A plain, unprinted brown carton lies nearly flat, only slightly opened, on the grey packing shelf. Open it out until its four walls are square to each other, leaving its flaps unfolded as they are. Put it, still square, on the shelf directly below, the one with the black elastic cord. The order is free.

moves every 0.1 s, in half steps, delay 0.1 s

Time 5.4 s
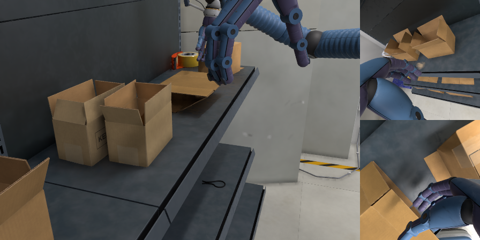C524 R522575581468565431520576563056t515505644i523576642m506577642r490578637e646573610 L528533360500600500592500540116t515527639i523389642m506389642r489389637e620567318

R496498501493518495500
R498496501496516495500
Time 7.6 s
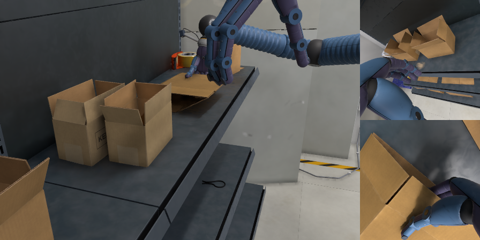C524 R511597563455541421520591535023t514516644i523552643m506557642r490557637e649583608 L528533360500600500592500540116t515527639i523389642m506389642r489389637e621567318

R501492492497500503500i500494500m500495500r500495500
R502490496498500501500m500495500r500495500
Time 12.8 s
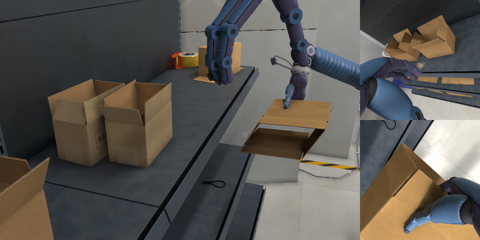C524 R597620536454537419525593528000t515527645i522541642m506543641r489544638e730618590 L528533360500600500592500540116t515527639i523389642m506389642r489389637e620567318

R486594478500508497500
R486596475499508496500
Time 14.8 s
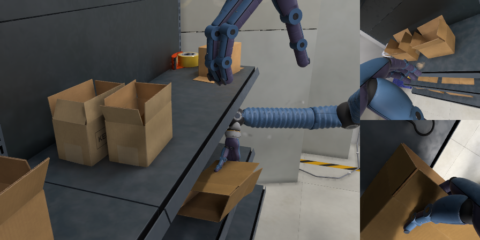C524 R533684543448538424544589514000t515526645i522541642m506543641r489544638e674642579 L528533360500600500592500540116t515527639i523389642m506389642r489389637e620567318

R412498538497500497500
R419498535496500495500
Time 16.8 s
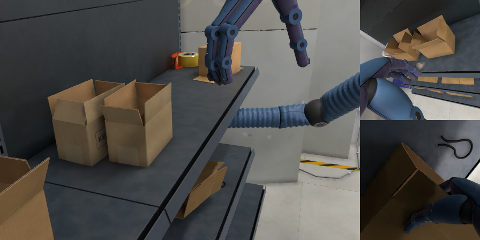C524 R506691556448538423546588513000t515526645i523540642m506543641r489544638e645637575 L528533360500600500592500540116t515527639i523389642m506389642r489389637e620567318

R468510524521500527500
R467512526519500526500
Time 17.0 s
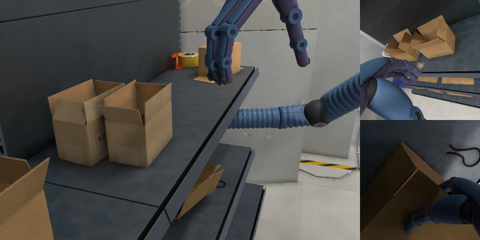C524 R501693559444538426535591521000t515526645i523540642m506543641r489544638e645637574 L528533360500600500592500540116t515527639i523389642m506389642r489389637e621567318

R467512526517502523500
R470510523510502515500
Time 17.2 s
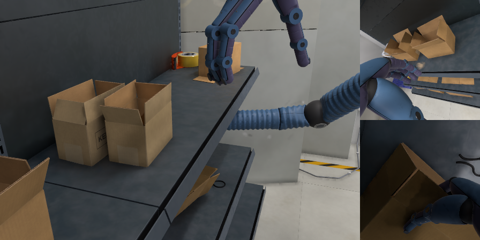C524 R497695562441538429528592526000t515526645i523540642m506543641r489544638e644638573 L528533360500600500592500540116t515527639i523389642m506389642r489389637e621567318

R474506519
R488496510503502503500
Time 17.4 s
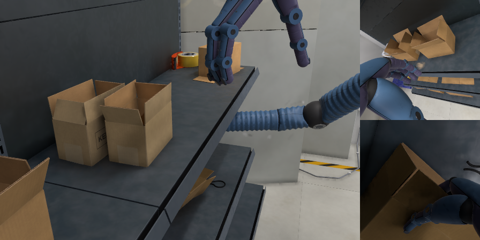C524 R494696564440537429525593528000t515526645i523540642m506543641r489544638e642638572 L528533360500600500592500540116t515527639i523389642m506389642r489389637e621567318

R504488499
R524480485
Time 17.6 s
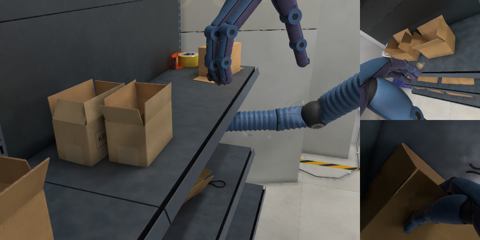C524 R494696565439538430525593528000t515526645i523540642m506543641r489544638e642638572 L528533360500600500592500540116t515527639i523389642m506389642r489389637e620567318

R536476474
R535482473
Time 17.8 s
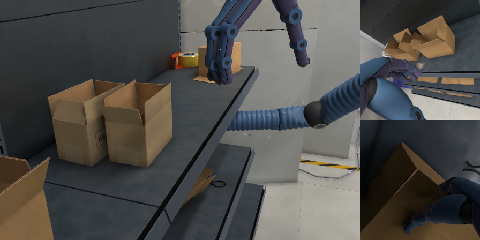C524 R498694562439538430525592529000t515526645i523540642m506543641r489544638e647639574 L528533360500600500592500540116t515527639i523389642m506389642r489389637e621567318

R526488481
R515492490
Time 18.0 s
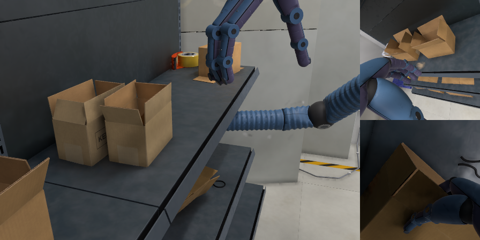C524 R501693560439538431525592529000t515526645i523540642m506543641r489544638e650639574 L528533360500600500592500540116t515527639i523389642m506389642r489389637e621567318

hold
hold
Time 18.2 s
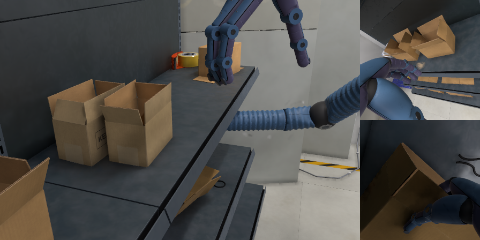C524 R501693559439538430525593529000t515526645i523540642m506543641r489544638e651640574 L528533360500600500592500540116t515527639i523389642m506389642r489389637e620567318

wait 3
R500494500
hold
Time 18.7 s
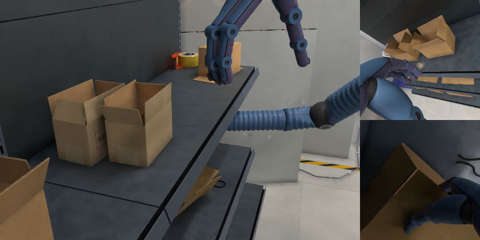C524 R501693559439538430525593528000t515526645i523540642m506543641r489544638e651640574 L528533360500600500592500540116t515527639i523389642m506389642r489389637e620567318

R500496500
hold
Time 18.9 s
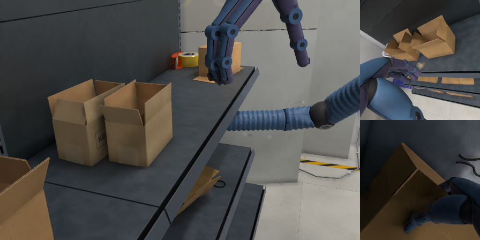C524 R501693559439538430525593528000t515526645i523540642m506543641r489544638e650640574 L528533360500600500592500540116t515527639i523389642m506389642r489389637e620567318

hold
Rt505530497i492479486r501495498
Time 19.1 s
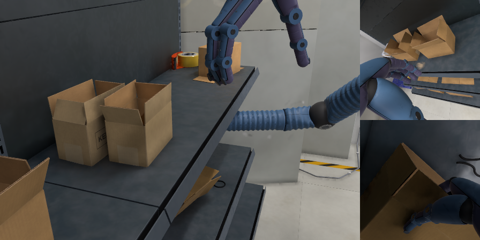C524 R501693559439538430525593528000t515526645i523540642m506543641r489544638e650640574 L528533360500600500592500540116t515527639i523389642m506389642r489389637e621567318

R505492496497500497500
R513490491495498494500e493494504
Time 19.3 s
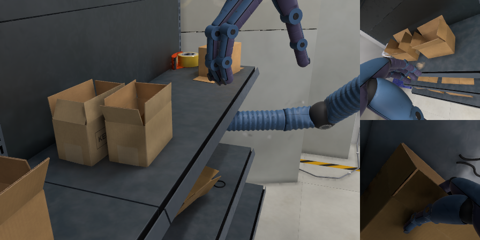C524 R501693559439538430526593528000t516526645i523540642m506543640r490544638e650639574 L528533360500600500592500540116t515527639i523389642m506389642r489389637e621567318

R523486483490498488500
R535482476486500480500
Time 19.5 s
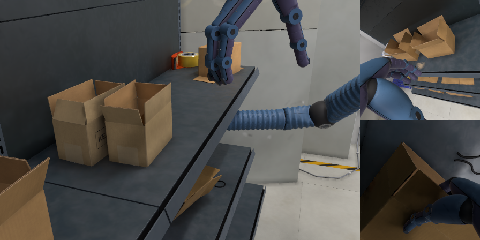C524 R503692558441538428529592525000t516526645i523540642m506543640r490544638e651638576 L528533360500600500592500540116t515527639i523389642m506389642r489389637e621567318

R535478476481500474500
R526480481479500473500
